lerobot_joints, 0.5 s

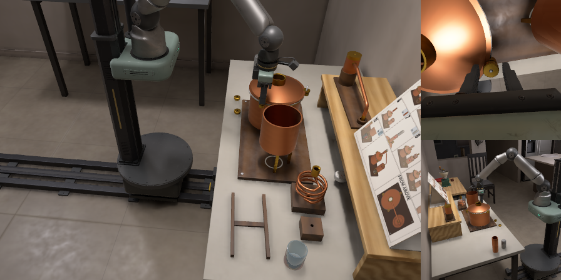R joints 30 39 -3 91 2 50 -28, 522 -299 885, 0 0 -100, -10 -100 0, 39. Torso joints 490. Base. Camera 431 -1342 1596, -7 74 -67, 99 10 1
{"j1.pos": 29.6, "j2.pos": 38.9, "j3.pos": -3.1, "j4.pos": 91.5, "j5.pos": 2.4, "j6.pos": 49.6, "j7.pos": -28.1, "grip.pos": 36, "t1.pos": 490.1, "forward.pos": 0.0, "left.pos": 0.0, "turn_left.pos": 0.0}

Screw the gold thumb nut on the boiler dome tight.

{"j1.pos": 40.2, "j2.pos": 39.6, "j3.pos": 12.1, "j4.pos": 91.2, "j5.pos": -10.1, "j6.pos": 50.5, "j7.pos": -81.7, "grip.pos": 36, "t1.pos": 490.1, "forward.pos": 0.0, "left.pos": 0.0, "turn_left.pos": 0.0}
